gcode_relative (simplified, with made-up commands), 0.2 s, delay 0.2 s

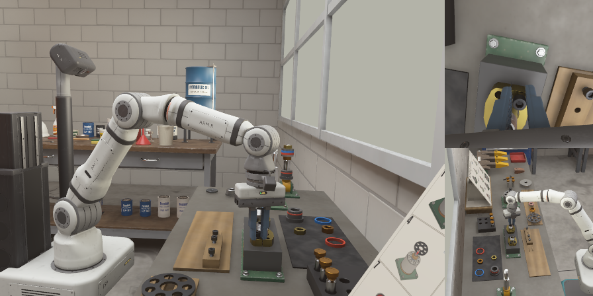R 638 -167 92, 0 0 -100, -93 -37 0, 16. Base. Camera 679 -957 397, -16 98 -13, 99 17 2

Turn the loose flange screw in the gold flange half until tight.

G91 G1 X-3.4 Y0.5 Z-0.1 A0.0 B0.0 C-24.9 S10.8
